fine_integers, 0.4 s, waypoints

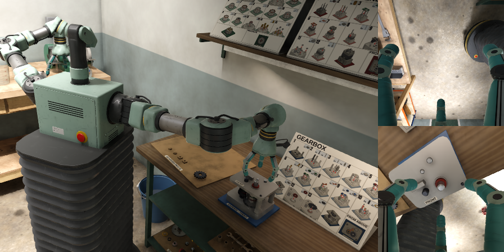R 151 -697 196, 0 0 -100, -100 -3 0, 89, tips 0 -53 148, 46 26 149, -45 26 149. L 460 449 321, 0 0 -100, 0 -100 0, 142, tips 0 82 147, 71 -41 147, -71 -41 147. Base. Camera -868 -699 842, 86 25 -44, 32 -94 9
15077,-69734,19594,22532,-21861,-44,8931,0,-5262,14788,4575,2643,14873,-4549,2625,14863,46006,44915,32077,31414,-1,-29,14210,0,8199,14658,7109,-4104,14653,-7108,-4104,14653,0,0,0

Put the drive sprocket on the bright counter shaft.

15088,-69740,19573,22537,-21860,-57,14210,0,-8209,14673,7109,4065,14641,-7083,4147,14631,46006,44907,32065,31407,0,-33,14210,0,8201,14656,7109,-4104,14653,-7108,-4104,14653,1,-1,1
